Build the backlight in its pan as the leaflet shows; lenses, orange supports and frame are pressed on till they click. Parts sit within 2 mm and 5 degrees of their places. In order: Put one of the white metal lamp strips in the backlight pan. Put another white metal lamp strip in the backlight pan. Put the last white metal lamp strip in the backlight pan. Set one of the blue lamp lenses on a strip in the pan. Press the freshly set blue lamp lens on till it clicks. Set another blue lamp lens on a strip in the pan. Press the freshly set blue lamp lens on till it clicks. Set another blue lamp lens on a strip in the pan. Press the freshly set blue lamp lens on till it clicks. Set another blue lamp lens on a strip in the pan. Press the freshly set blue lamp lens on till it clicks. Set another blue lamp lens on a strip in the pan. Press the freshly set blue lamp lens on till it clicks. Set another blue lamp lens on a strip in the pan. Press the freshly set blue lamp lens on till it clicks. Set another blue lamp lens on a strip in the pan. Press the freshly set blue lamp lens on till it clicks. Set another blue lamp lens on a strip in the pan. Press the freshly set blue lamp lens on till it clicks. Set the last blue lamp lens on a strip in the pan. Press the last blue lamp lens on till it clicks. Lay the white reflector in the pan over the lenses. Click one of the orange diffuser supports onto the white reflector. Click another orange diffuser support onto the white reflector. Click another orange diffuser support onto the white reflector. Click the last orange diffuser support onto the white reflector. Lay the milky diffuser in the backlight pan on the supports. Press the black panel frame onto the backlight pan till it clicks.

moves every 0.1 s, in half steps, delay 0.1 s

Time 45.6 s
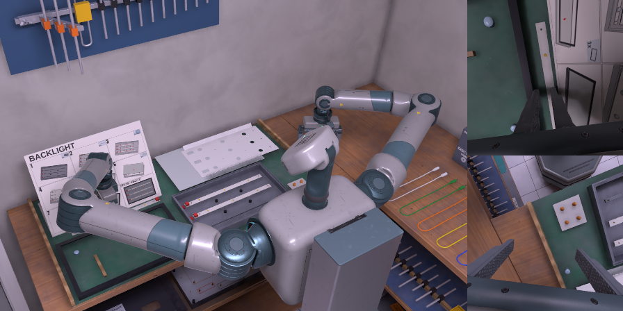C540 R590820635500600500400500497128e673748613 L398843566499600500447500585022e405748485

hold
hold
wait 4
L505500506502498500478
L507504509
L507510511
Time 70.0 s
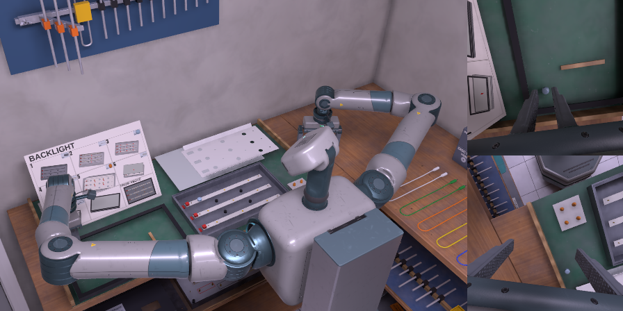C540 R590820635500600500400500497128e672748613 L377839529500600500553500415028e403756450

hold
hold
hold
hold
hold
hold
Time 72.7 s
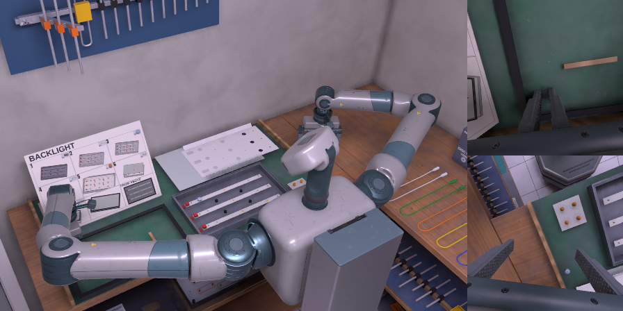C540 R590820635500600500400500497128e672748613 L377846529500600500553500415016e403757451

L502474498
L506450499
L525428510
L553422523
L586440537
L614464551e498478536
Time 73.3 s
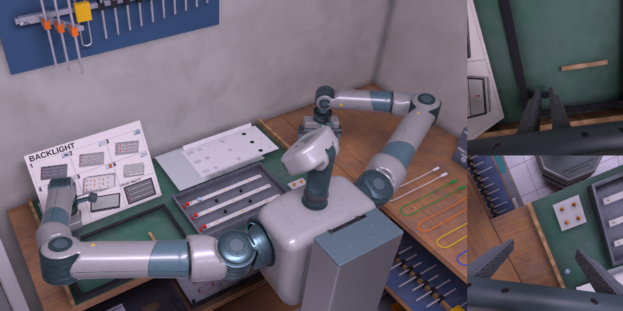C540 R590820635500600500400500497128e672748613 L383835532499600500553500415016e403754450

L633486559e497480551
L641494564e498476559
L643498564
L645498564
L645498562
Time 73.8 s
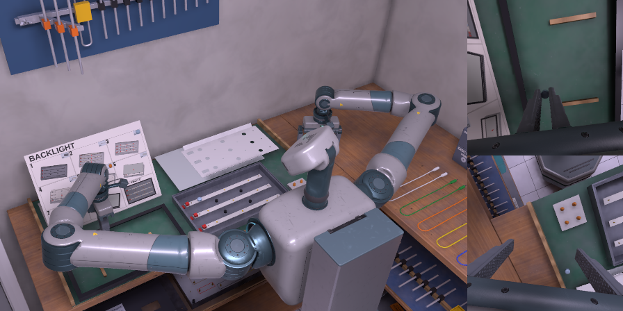C540 R590820635500600500400500497128e672748613 L409833545499600500553500415016e403750461

L645498562
L643500562e511478605
L643498564
L643498564
L645498564
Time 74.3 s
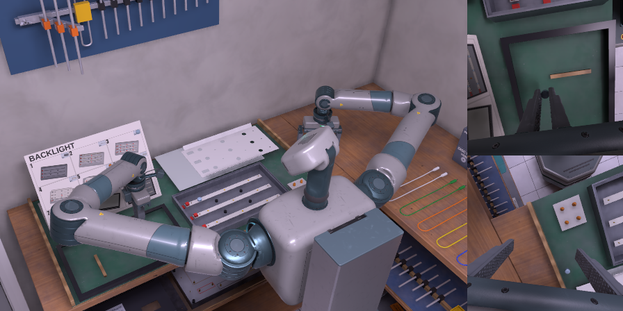C540 R590820635500600500400500497128e672748613 L434833556499600499553500415016e405746481

L643500564e535486629
L643500564e544484632
L643498564
L643498562
L643500560
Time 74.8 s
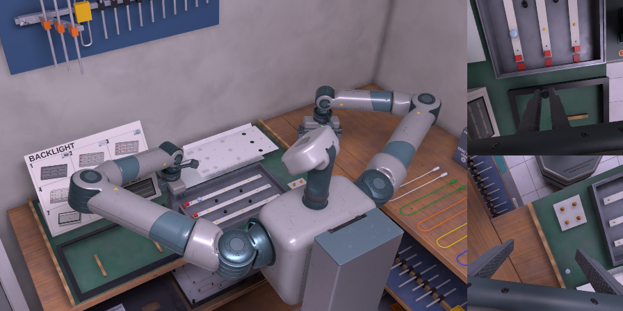C540 R590820635500600500400500497128e672748613 L462833569499600499553500415016e414743507

L635502559e569496622
L611516547
L582530536
L550542519
L525544510
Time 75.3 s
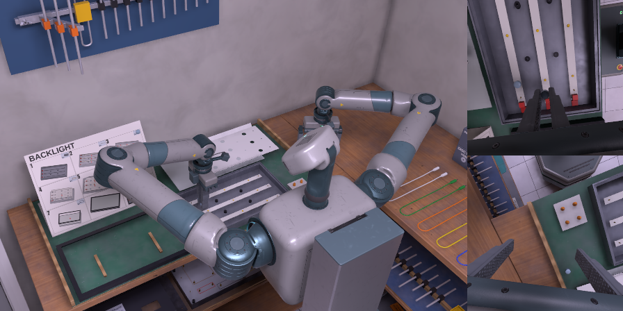C540 R591820636500600500400500497128e672748613 L485836579499600499553500415016e425744526

L510534501
hold
L500506498
hold
hold
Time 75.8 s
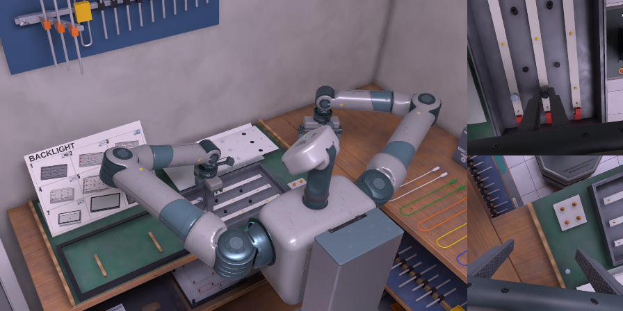C540 R591820635500600500400500497128e672748613 L487841580500600500553500415016e425747528

hold
hold
hold
L498500496
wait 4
L500506498
L500512498
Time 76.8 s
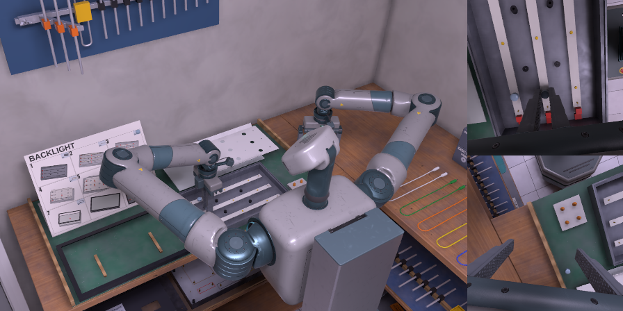C540 R591820635500600500400500497128e672748613 L486841580500600500553500415016e425747528

L500512498
L500506498502500500510
L500502498502500500507
hold
hold
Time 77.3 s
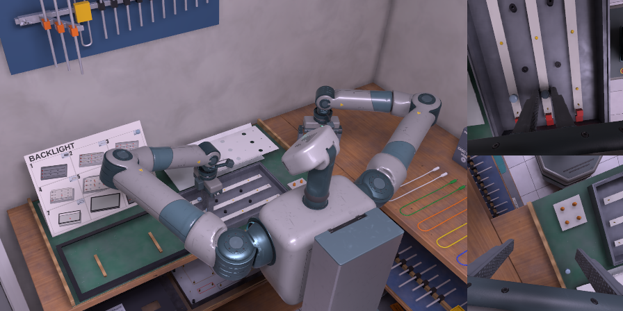C540 R591820636500600500400500497128e672748613 L486843580500600500553500415023e425748528

hold
hold
L500484498
L500474496
L500474496
L500484496
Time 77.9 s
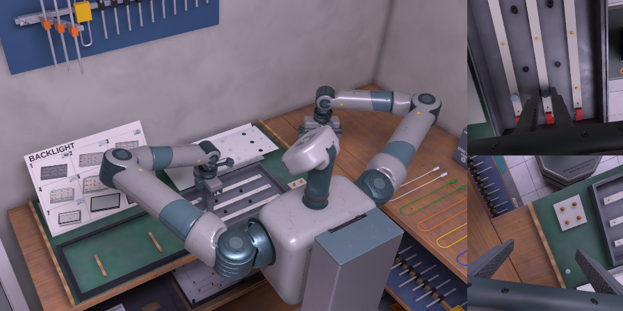C540 R591820636500600500400500497128e672748613 L486841580500600501553501415023e425747528

hold
hold
hold
L500498498500500500477
hold
hold
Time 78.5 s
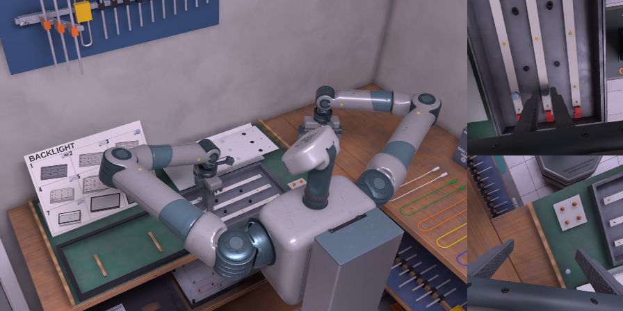C540 R591820636500600500400500497128e672748613 L486840580500600500553500415000e425746527

hold
L498502498
L498510496
L500518496
L500522496
L500522498
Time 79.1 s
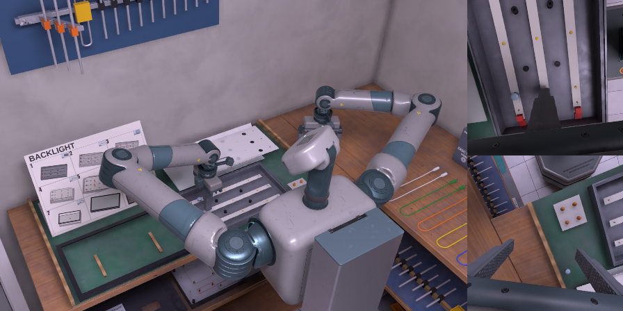C540 R591820635500600500400500497128e672748613 L486841580500600500553501415000e425747528

hold
hold
hold
R485506514500514500460 L500500496
R473514529500530500460 L498478496e499480494
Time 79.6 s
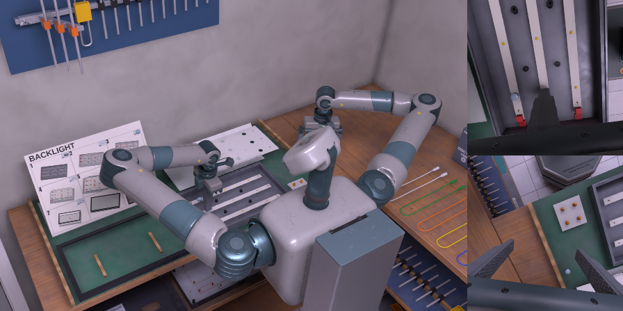C540 R590820636500600500400500498117e672748613 L486841580499600500553501415000e425748528

R451524553500552500460e445490534 L487450487
R437532569500570500460e422488544 L471424475
R426538580502582500460e407490550 L445424451
R420542585502588500480e399498551 L419442432
R422548582502586500500e400506546 L401460420
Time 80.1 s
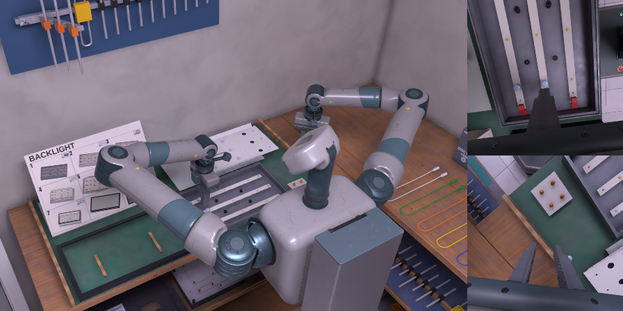C540 R579827649500600499409501541028e658746621 L480831575500600501553501415000e420740518

R428550578502578502500e404512542 L393470414
R446552560502560502500 L390476411
R464554540502542502500 L390476411
R480552520 L390476411
R491546509 L392476410
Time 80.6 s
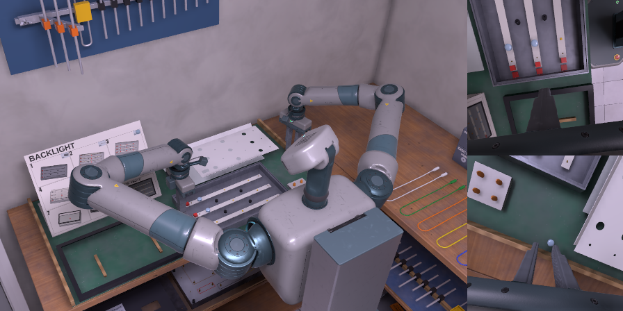C540 R569836660500600499431501572028e644749627 L460826560500600501553501415000e408740491

R496532502 L390476411e472516360
L390478411e480516363
L395478412e489516372
R502500498502500500500 L401480418
L419484432
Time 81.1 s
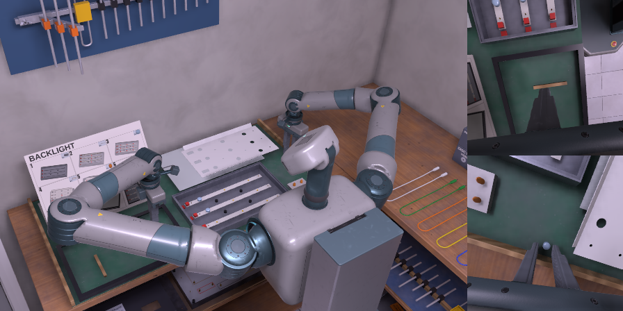C540 R568841661500600500433500574028e644751628 L439822543500600501553501415000e404743463

L439486450
L463492470
R500500500
hold
hold
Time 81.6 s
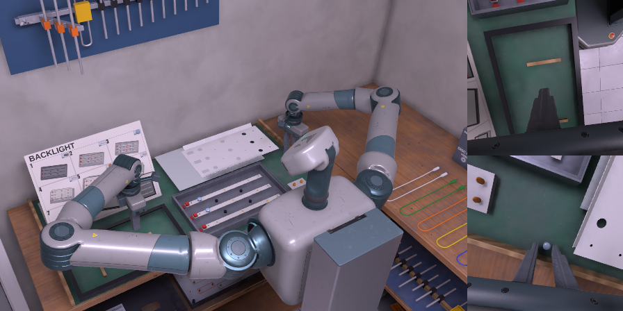C540 R568841661500600500433500574028e644751628 L429820535500600501553500415000e404746454

hold
R502498498
hold
hold
L504498500
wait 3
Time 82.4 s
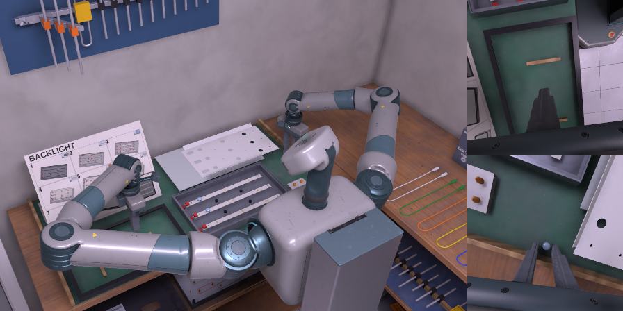C540 R568842661500600500433500574028e644751628 L429820535500600500553500415000e404746454

hold
R498506500
R496516500
R496522500
R498522498 L502498500
R500516498
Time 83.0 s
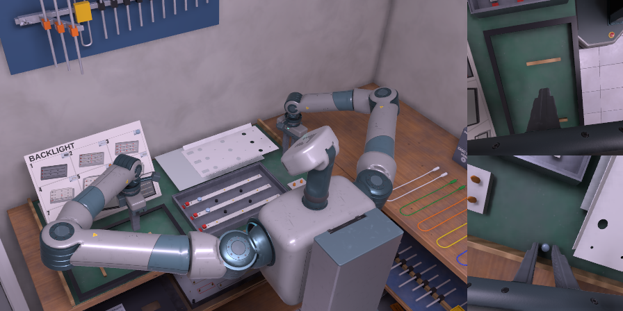C540 R567845661500600500433500574028e643753628 L429820535500600500553500415000e404746454

R500508498
hold
hold
R502498498500500500472
hold
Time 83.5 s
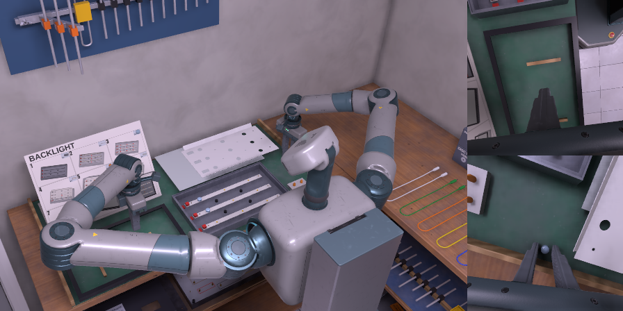C540 R567846661500600500433500574016e642753628 L429820536500600500553500415000e404746454

hold
hold
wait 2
R500476500
R498454496
R484430484e490464499
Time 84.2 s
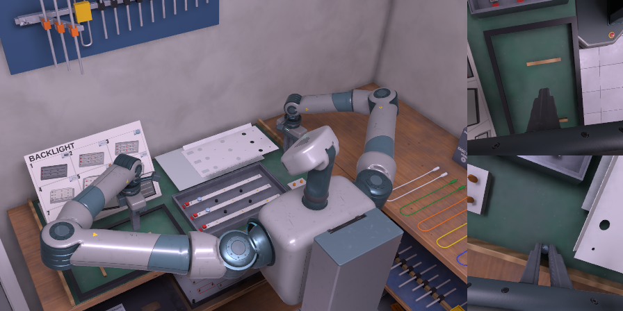C540 R567842661500600500433500574016e643752628 L429820536500600500553500415000e404746454

R464422465
R436438440
R413462420
R398484406
R391494401e409482515
